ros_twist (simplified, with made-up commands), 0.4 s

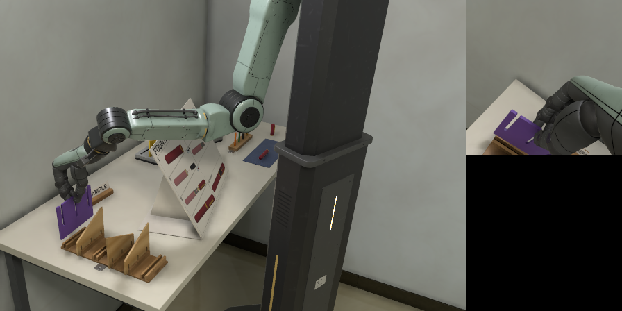R 290 493 141, 3 1 -100, 91 41 3, 0, tips 19 46 148, 31 64 150, 8 65 149, -14 51 67. Base. Camera -762 905 817, 66 -61 -45, -65 -75 6

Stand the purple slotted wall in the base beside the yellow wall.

twist: {linear: {x: 0.135, y: -0.140, z: 0.047}, angular: {x: -0.15, y: -0.01, z: 0.02}}
gripper: {position: 0.000}
thumb: {thumb_x: 0.000, thumb_y: 0.000, thumb_z: 0.000}
index: {index_x: 0.000, index_y: 0.000, index_z: 0.000}
middle: {middle_x: 0.000, middle_y: 0.000, middle_z: 0.000}
ring: {ring_x: 0.000, ring_y: 0.000, ring_z: 0.000}
cmd_vel: {linear: {x: 0.000, y: 0.000}, angular: {z: 0.000}}
